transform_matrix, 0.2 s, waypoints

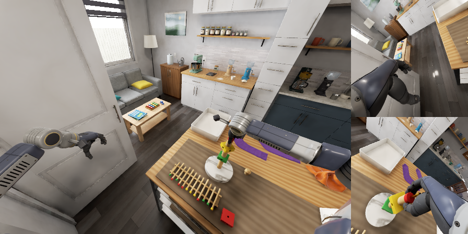R 568 -312 1200, 0 0 -100, 79 -62 0, 22, tips 14 27 124, 24 65 125, 6 64 125, -10 41 56, -22 41 51. L 496 400 1212, 2 3 -100, -98 20 -1, 74, tips 15 -2 124, 24 -91 125, 7 -91 126, -10 -40 66, -21 -39 60. Base. Head 0 37. Camera 120 0 1705, 79 0 -61, 0 -100 0
right matrix: 0.617 0.787 -0.004 0.568 0.787 -0.617 0.002 -0.312 -0.001 -0.005 -1.000 1.200; gripper: 0.022; thumb: 0.014 0.027 0.124; index: 0.024 0.065 0.125; middle: 0.006 0.064 0.125; ring: -0.010 0.041 0.056; little: -0.022 0.041 0.051
left matrix: -0.201 -0.979 0.019 0.496 -0.979 0.201 0.029 0.400 -0.032 -0.013 -0.999 1.212; gripper: 0.074; thumb: 0.015 -0.002 0.124; index: 0.024 -0.091 0.125; middle: 0.007 -0.091 0.126; ring: -0.010 -0.040 0.066; little: -0.021 -0.039 0.060
base: 0.000 0.000 0.000
head: 0.001 0.650

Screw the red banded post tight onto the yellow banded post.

right matrix: 0.871 0.491 -0.006 0.568 0.491 -0.871 -0.005 -0.311 -0.008 0.001 -1.000 1.202; gripper: 0.007; thumb: 0.018 0.043 0.120; index: 0.023 0.056 0.124; middle: 0.006 0.059 0.123; ring: -0.011 0.043 0.056; little: -0.022 0.042 0.051
left matrix: -0.201 -0.979 0.019 0.496 -0.979 0.202 0.028 0.401 -0.031 -0.013 -0.999 1.212; index: 0.024 -0.092 0.125; little: -0.022 -0.039 0.059
head: 0.002 0.650
